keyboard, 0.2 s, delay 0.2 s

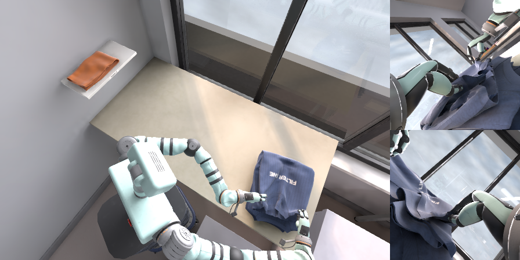R 472 1042 76, 24 69 68, 23 -72 65, 0, tips 12 33 104, 15 44 105, 4 44 104. L 305 1041 139, 71 70 4, -70 71 -4, 1, tips 14 -33 104, 19 -46 105, 3 -48 105. Base. Camera 1151, -3 89 46, 100 3 0

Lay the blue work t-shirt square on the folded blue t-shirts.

R> r2 s7 i1 l1 L> a5 r1 s2 q1 l2 x1
